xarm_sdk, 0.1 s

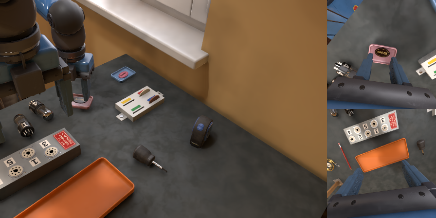R 614 55 240, 0 0 -100, 0 100 0, 94. L 367 222 38, 0 0 -100, 68 73 0, 42. Camera 974 -8 576, -54 50 -68, 61 79 9
right.set_servo_cartesian([613.7, 54.9, 239.8, -180.0, 0.0, -180.0])
right.set_gripper_position(850)
left.set_servo_cartesian([366.9, 222.2, 38.1, 179.8, 0.1, 137.1])
left.set_gripper_position(379)

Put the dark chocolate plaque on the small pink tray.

right.set_servo_cartesian([613.6, 54.9, 239.9, -180.0, 0.0, -180.0])
left.set_servo_cartesian([367.2, 222.2, 71.0, 180.2, -0.3, 137.1])
left.set_gripper_position(740)
